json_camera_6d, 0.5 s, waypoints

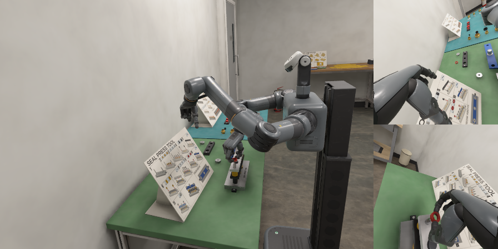R 228 174 1189, 9 94 33, -85 25 -47, 11, tips 17 27 108, 25 64 109, 6 44 65, -13 41 58. L 24 -9 1199, 9 94 32, 38 27 -88, 71, tips 17 13 122, 29 -105 124, 6 -44 75, -13 -40 67. Base. Camera 721, -10 -94 -33
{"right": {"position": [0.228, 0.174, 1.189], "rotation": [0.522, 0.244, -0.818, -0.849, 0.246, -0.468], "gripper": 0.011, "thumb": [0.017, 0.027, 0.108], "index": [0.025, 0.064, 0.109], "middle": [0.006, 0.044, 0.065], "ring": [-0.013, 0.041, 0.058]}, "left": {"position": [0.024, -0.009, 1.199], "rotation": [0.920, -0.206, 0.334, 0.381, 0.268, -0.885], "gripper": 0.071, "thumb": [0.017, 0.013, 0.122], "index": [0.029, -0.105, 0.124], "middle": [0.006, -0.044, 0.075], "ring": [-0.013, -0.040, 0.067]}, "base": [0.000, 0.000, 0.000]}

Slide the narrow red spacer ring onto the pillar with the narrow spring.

{"right": {"position": [0.231, 0.197, 1.197], "rotation": [0.521, 0.234, -0.821, -0.848, 0.250, -0.467], "gripper": 0.000, "thumb": [0.018, 0.029, 0.106], "index": [0.026, 0.059, 0.108], "middle": [0.006, 0.044, 0.065], "ring": [-0.013, 0.041, 0.058]}, "left": {"position": [0.023, -0.009, 1.200], "rotation": [0.920, -0.206, 0.333, 0.381, 0.268, -0.885], "gripper": 0.071, "thumb": [0.017, 0.013, 0.122], "index": [0.029, -0.104, 0.124], "middle": [0.006, -0.044, 0.075], "ring": [-0.013, -0.040, 0.066]}, "base": [0.000, 0.000, 0.000]}
